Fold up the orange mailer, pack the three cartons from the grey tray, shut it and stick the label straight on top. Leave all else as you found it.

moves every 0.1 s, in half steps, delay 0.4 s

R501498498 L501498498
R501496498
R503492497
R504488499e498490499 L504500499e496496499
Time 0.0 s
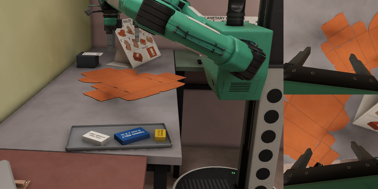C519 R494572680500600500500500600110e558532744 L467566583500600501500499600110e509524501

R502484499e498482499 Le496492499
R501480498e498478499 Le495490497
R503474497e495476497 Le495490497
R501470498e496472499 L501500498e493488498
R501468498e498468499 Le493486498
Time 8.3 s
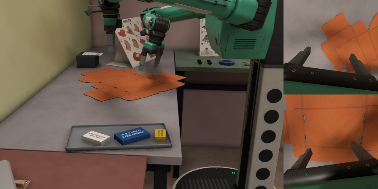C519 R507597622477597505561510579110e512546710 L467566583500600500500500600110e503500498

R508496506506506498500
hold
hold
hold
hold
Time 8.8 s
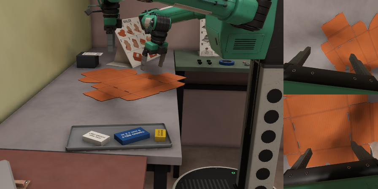C519 R511596625482597518573501568110e511548706 L467566583500600500500500600110e503499498

R504498499
hold
R504498499
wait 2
R502506501500500500493e501496502 L500502508501510502491
R502516501500500500480e500492506 L498506520501520504474
R499526504e505502509 L495512531502532506500
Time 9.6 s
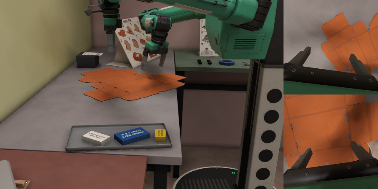C519 R512596625483597519574500568110e510548706 L467566583500600500500500600110e503500498

R500534506499498502493e510510512 L493518538504538507483
R502538506 L493528540504542507500
R503536503 L493534538502542508484
R501534502 L493544538502542508500
R501528502 L493554538504542507485
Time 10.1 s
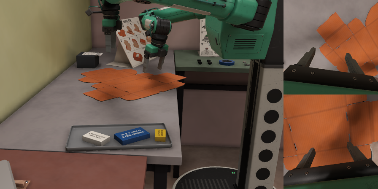C519 R511600626483597519574500568083e511547707 L466568587497600502517499598074e501501500

R502522499 L495568537504542507500e487540531
R502516499 L494580535502540508490
R502514499 L495590531502532506500
R502512499 L497594524501526504500
R501512498e501504498 L498592515501518504500e494554523
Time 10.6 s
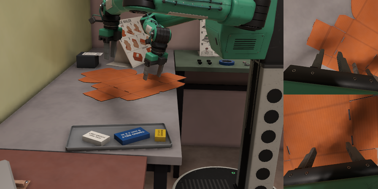C519 R511610627482597519573501568083e513552708 L463580598493600507554498584037e498509507

R501512498 L499584509503510503500e497548518
R504512499 L501564504
R504512499 L502546499
R502512499 L502532499
R502512499500500500497 L502528499500500500497
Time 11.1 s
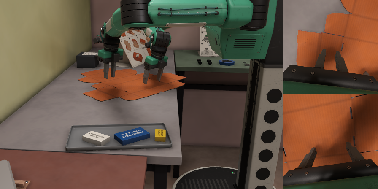C519 R511614627482597519573501568083e514554708 L461605605491599510573500568027e495523515

R502508499 L502522499
R502506499 L501514498
L501506498
hold
hold
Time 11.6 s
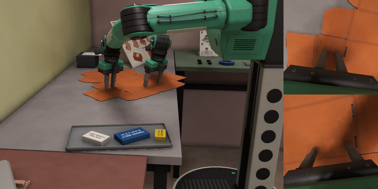C519 R511617627482597519573501568080e514556708 L462617605491599511574500567024e495530517

R498504494501496502500 L502506485500494500500
R496504489504490505500 L504506472500490500500
R492504481505484509500 L506506450498484501500e507494462
R488504474508478512500 L508506437500478500500e508492458
R485504471509474514500 L511506426499474498500
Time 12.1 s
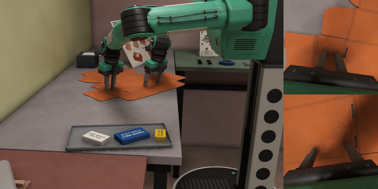C519 R512617627482597519573500568080e514556708 L462618605491599511574500567024e495532517

R484504467507472517500 L513506421498472499500
R482504468505472517500 L515506420498470499500
R482504468505470517500e479486467 L518506423499470498500
R480504469505470517500 L519506425499470498500
R480504469503470518500 L519506427499470498500e523494445
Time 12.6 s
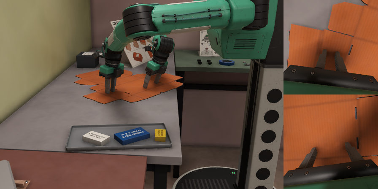C519 R509617622471593523559499581081e510555700 L463618592488599509561500580024e497530507

R478504469501470518500 L522506428498470499500e523494451
R477504467501470518500 L523506432498470499500e526500448
R475504468501470518500 L524506434500470500500e526498450
R477504467500470519500 L526506435499470498500
R476504470497472518500 L525508440499472498500
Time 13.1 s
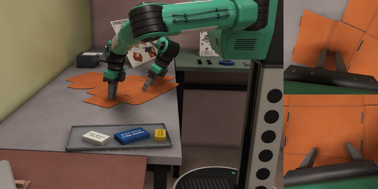C519 R505617615455587520538499593080e504552691 L467618575487599506539499592023e503528491

R479504473496476516500e496484493 L522508449499476498500
R483504478498480513500 L519508461499480498500
R486504483497484509500 L516508472499486498500
L512508484
hold
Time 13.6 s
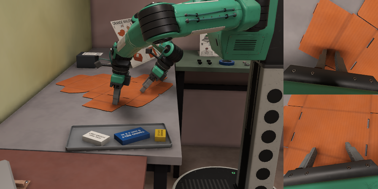C519 R499616607437577508511498599080e501549684 L473618558485599503512499599023e510527478

R498506499
hold
R498504499
R498502499 L503510497
L505512494498498499500
R498500499 L510512491498496499500
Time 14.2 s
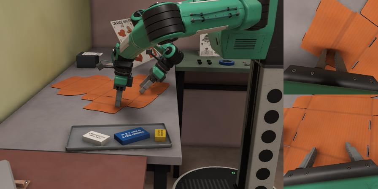C519 R497616604433574503502499600080e500547683 L475618553485599501504499600024e513527473

L517512486499492498500
L525512480499488498500
L534514475499484498500
L540514473499482498500
L545514469499480498500
L546514471499478498500
L544514472499478496500
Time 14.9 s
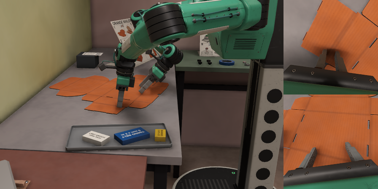C519 R497616604433574502502500600080e500546683 L477618551485599500498499600023e515527471

L544514474499478496500
L545514476499480498500e516506485
L544514478499480498500
L538514482499482496500
L533514486499486496500
